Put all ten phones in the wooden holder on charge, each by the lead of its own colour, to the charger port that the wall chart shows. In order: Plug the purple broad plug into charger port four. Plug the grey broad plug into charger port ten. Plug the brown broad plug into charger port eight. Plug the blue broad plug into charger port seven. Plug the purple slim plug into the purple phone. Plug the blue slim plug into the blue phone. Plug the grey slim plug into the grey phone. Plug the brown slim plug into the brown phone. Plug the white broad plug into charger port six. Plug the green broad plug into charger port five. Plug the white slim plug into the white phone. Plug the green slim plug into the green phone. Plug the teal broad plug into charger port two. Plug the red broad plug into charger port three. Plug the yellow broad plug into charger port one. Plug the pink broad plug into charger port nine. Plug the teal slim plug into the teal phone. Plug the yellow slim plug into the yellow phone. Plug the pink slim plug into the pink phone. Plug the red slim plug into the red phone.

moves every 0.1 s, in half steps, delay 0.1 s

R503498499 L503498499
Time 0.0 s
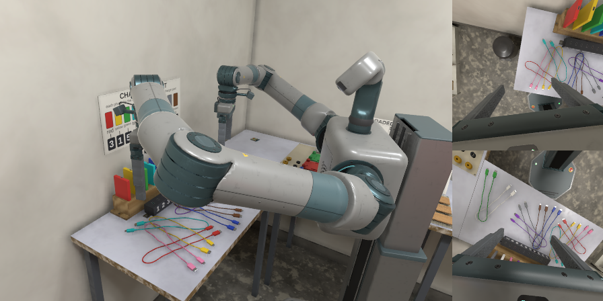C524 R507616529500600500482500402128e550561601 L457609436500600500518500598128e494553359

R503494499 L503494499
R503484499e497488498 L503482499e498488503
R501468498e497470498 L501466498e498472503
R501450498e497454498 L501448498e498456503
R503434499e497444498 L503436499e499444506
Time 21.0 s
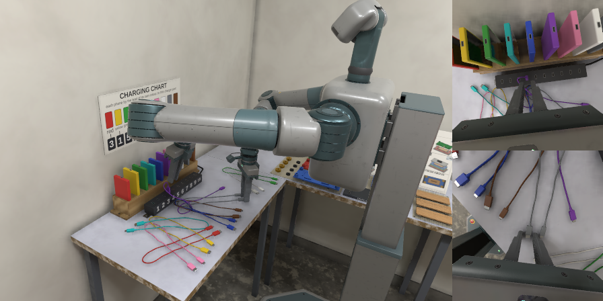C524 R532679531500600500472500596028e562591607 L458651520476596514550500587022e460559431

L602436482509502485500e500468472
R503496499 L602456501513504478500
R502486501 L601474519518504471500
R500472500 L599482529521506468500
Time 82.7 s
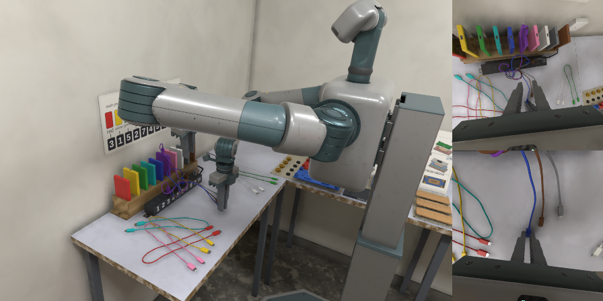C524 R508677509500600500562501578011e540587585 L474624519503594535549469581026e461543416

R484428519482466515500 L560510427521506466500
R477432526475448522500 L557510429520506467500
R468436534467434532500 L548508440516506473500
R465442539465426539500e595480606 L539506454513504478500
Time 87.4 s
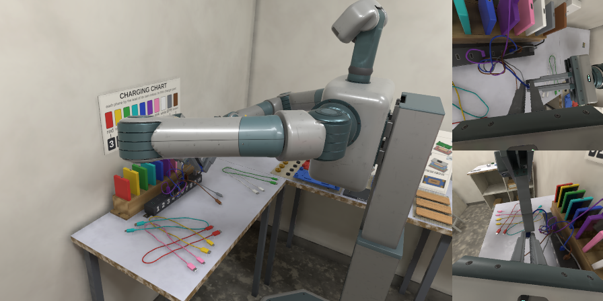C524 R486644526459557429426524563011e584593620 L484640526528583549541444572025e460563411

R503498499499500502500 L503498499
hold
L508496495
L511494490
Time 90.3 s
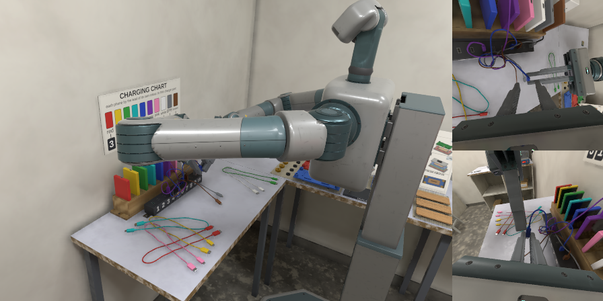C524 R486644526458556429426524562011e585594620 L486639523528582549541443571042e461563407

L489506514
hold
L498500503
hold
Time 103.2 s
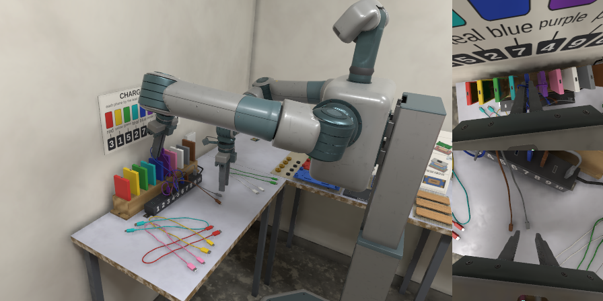C524 R509668534500600500529500596042e552575603 L436637539474596514550500587007e463547448

L503502499
hold
hold
hold
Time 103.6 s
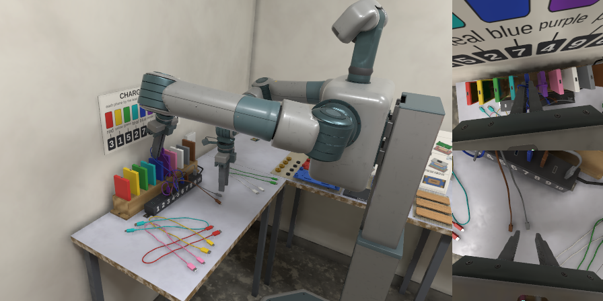C524 R509668535501600500529500596042e552575603 L436637539475596514550500587007e463547448

R502502501500492500482 L504502498500500500511
R500506500500482500500 L504500498
R499514502499466502500 L505490496
R500520500499456502500 L509474496
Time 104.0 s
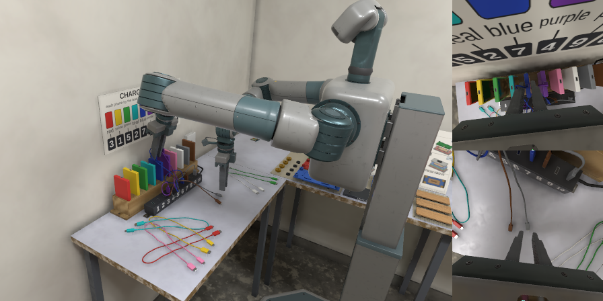C524 R508669535501600500524500597024e552575603 L436637539475596514550500587018e463547448

R502532501499456502500 L518452490
R503540502500462500500 L532434482500500500508e503456483
R502544501500474500500 L555430467
R502540501 L578436456501500498500
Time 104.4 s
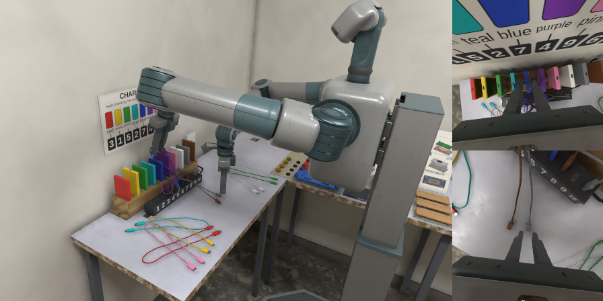C524 R508674535500600500501500600024e552577602 L439630537475596514550500587026e463543446

R502530501 L597456447504502493500
R503520499 L607472443508502486500
L604488448512504479500
R501502498502500501476 L596496453516504473500e490514419
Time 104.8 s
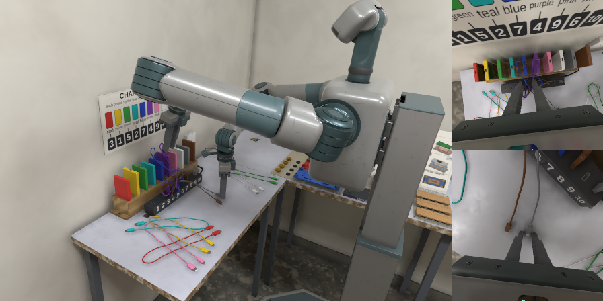C524 R508679535500600500497500600024e552580601 L454623529478596517550496586026e463536437

L590500459520506467500
R500496500 L587500464521506466500
R500486500 L584500464523506465500
R500472500499500502500 L584500464523506465500
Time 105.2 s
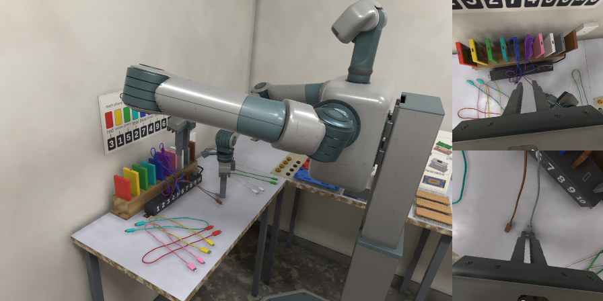C524 R508679535500600500497500600012e551581601 L468623523494596528551479584026e462538424

R501450503492496505500e512466519 L585500463523504465500
R498430508485488510500 L584498464523504465500
R492420516472474520500 L585498467522506467500
R485418526459462529500 L584500473521506468500e506546431
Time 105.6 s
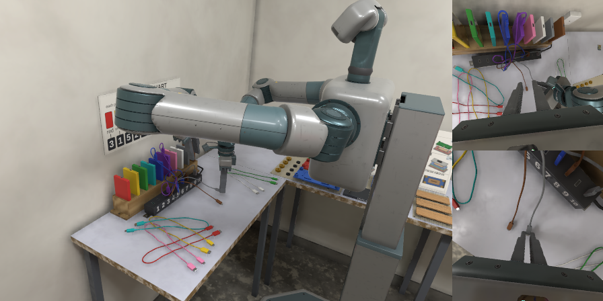C524 R508671536497600496493504600012e553576604 L480624517513591540547459578026e461545409

R480418533449452542500 L584506497518504474500
R477418538444448550500 L582516523515504479500
R477422538445450556500 L576526555509502485500
R477426538449454558500 L567534578
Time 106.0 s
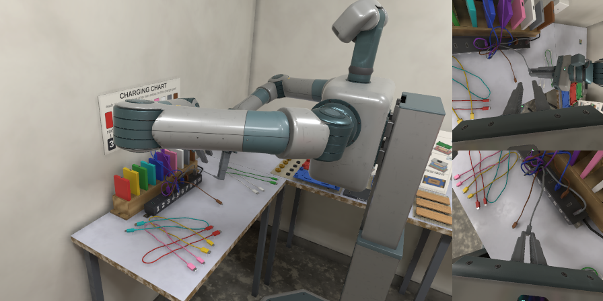C524 R505659540481593467466525590012e572573619 L493625517526584548542446572026e462552402

R476428537454458561500 L554538589e486522608
R475430534457462563500e622578527 L539540586
R476438528461468561500e600588511 L523540574
R478458513470476550500e568588499 L505540561
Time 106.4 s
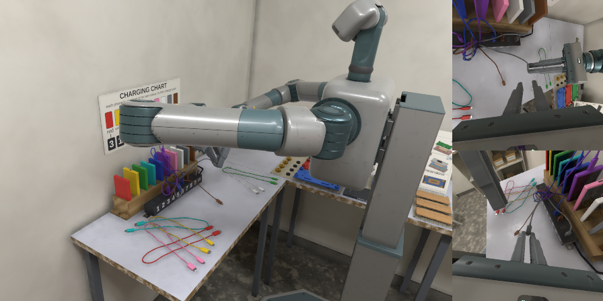C524 R501647546466572440437530572011e594579627 L501631530529583549541444572026e460556416

R479474499478484536500 L492534549
R483492490488492521500 L487528534
R488500486494496510500 L488520521
hold
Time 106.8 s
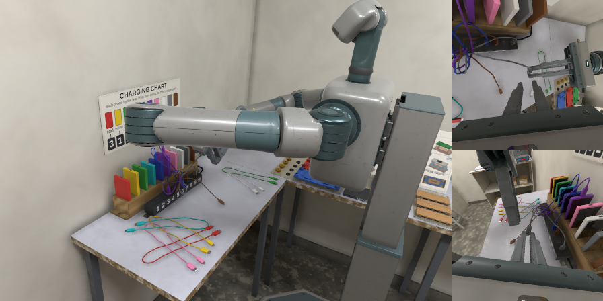C524 R498644547460557429426525562012e602591627 L500637538529583549541444572026e459560425

hold
hold
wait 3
R500498496
hold
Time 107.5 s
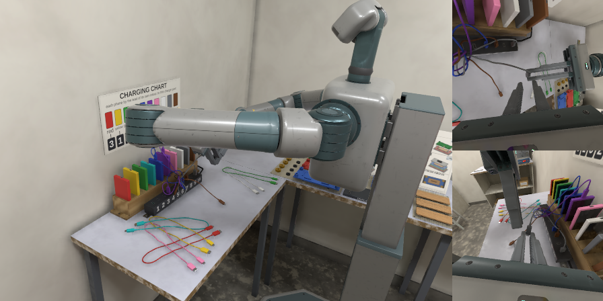C524 R497644546459556428425525562012e602592627 L499638539528582549541443572026e459561426

hold
hold
L499498497500500500510
hold
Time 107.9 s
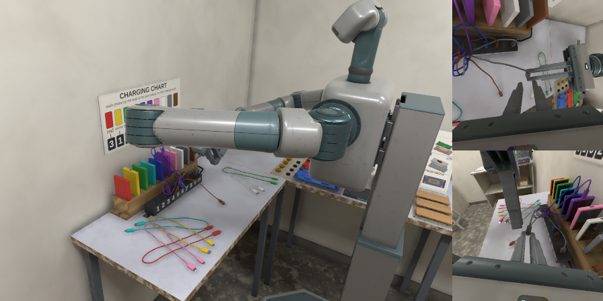C524 R497644545459556428425525562012e602592627 L499638539528582549541443572028e459561426

hold
L501500498
L500500500
L496502507
L490504513
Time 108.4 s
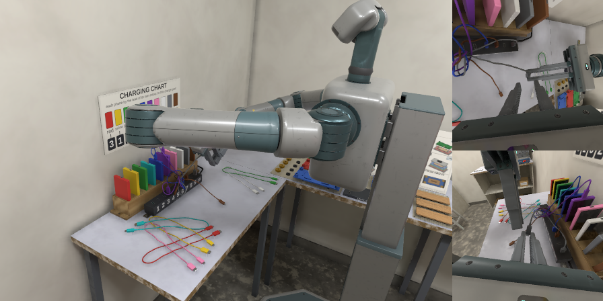C524 R497644545459556428425525562011e602592627 L499638539529582549541443572036e459561426

L484508519
L479510523e501506522
L480510521
L484508519
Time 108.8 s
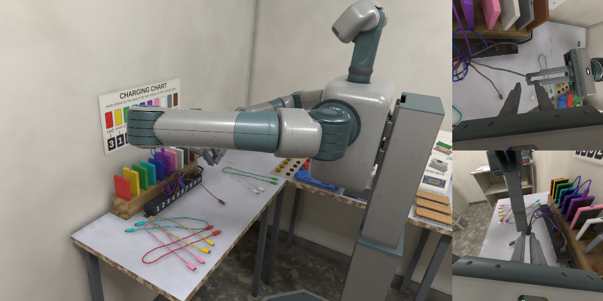C524 R497644545459556428425525562011e602592627 L497639542529582549541443572036e459562429

L491506511
hold
L499500502
hold
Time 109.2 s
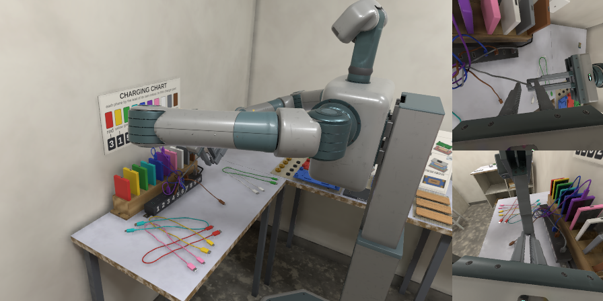C524 R497644545459556428425525562011e602592627 L495641545529582549541443572036e460563431

L501498498502500501464
L501498498
hold
L501498498500500500500
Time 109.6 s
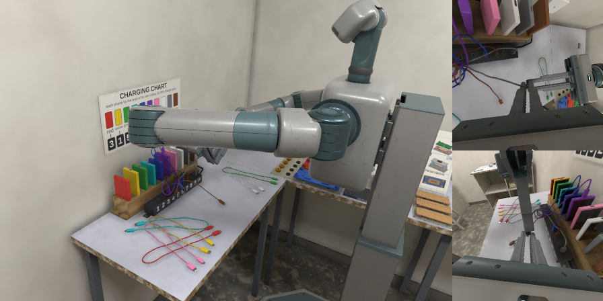C524 R497644546459557428425525562012e602592627 L494641545528582549541443571007e460563431

hold
hold
hold
R502498497499500502518
hold
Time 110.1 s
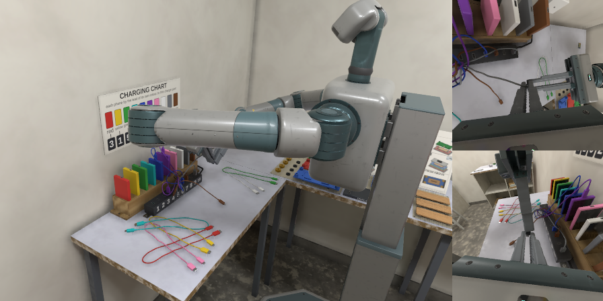C524 R497644546459557428425525562011e602592627 L494640545528582549541443571007e460563431

hold
hold
R505496503
R512492514501500498500
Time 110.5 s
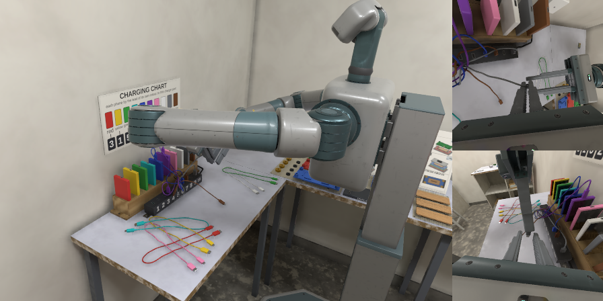C524 R497644545459556428425525562029e602592627 L494641545528582549541443571007e460563431

R526488530503504495500 L500498500499500502500
R545486546506510483500 L494494506498498508500
R561492550511520467500 L486488520493496519500
R570506547518532450500 L468478541486492538500
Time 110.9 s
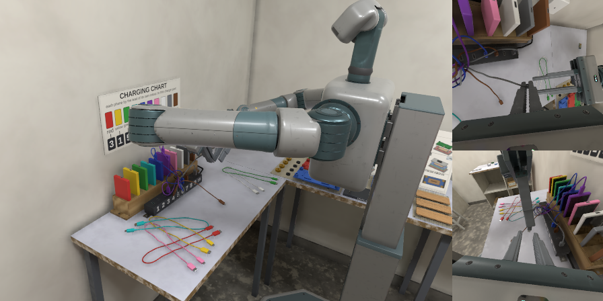C524 R501643550460559430429527564029e606590628 L494640546527583549542445572007e460562432

R574518535523542439500 L453468563480488556500
R576526529527550432500 L437456581475484573500
R577528528530558431500 L425446593474482582500
R579528529533564433500 L413444597476482583500
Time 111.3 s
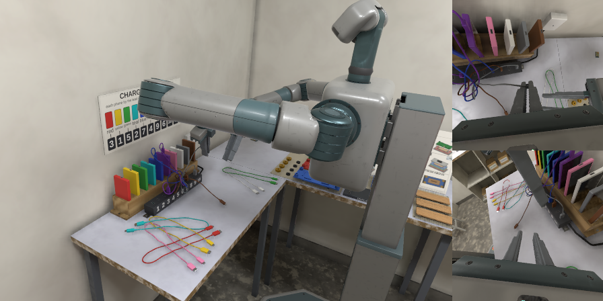C524 R513646556468578446456538581029e608578631 L486636555499592539550466580007e462550447

R579528529538570437500 L404450598478484575500
R579526529542574441500 L396468591484488558500e575472636
R578526526544574447512 L396488580491492539500e555504599
R576526525544570454500 L409506558
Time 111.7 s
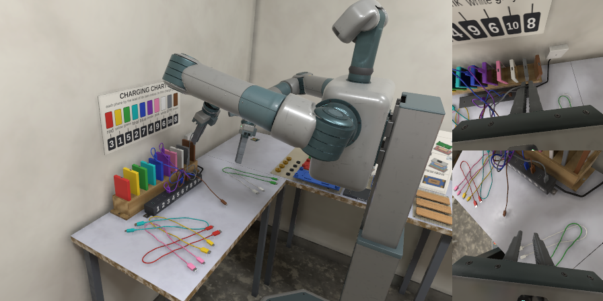C524 R525650561483595473501528596034e603570631 L472630571462589527551496586007e475538474

R571530522541562464500 L430516539
R558536516532548475500e451502485 L456514523
R542540511522532483500 L478510510501500503500
R525536506
